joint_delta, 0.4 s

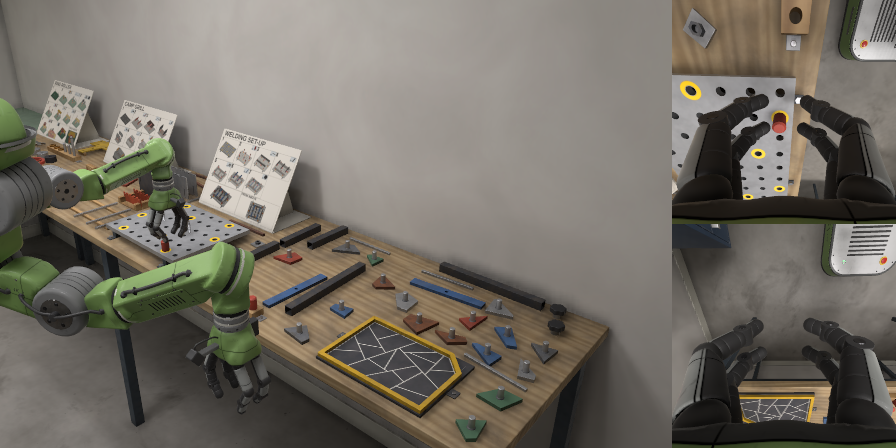R joints 59 -29 90 52 118 151 -31, 275 -522 157, 0 0 -100, 0 100 0, 44, tips 18 -30 146, 18 30 147, -18 30 147, -18 -30 147. L joints 3 31 41 27 42 -121 37, 646 227 109, 0 0 -100, -100 2 0, 34, tips 18 25 147, 18 -25 146, -18 -24 147, -18 25 147. Torso joints 789. Base. Camera -250 -1208 873, 69 60 -41, 65 -76 0

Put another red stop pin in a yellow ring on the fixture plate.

R499499499502501500501501t500501500i500500500m500500500r500500500 L406471536485498506591501t500500500i500500500m500500500r500500500 B500500500
